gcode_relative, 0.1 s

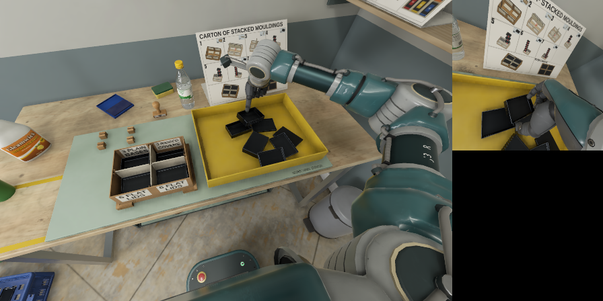R 603 -240 138, -8 12 -99, 88 -46 -13, 38, tips 15 10 125, 15 83 125, 6 43 74, -10 40 67, -21 39 60. Base. Camera 122 -23 579, 55 -15 -83, -26 -97 0

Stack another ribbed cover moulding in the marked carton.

G91 G1 X5.7 Y-9.7 Z-6.9 A-0.4 B0.6 C-5.6 S38.2
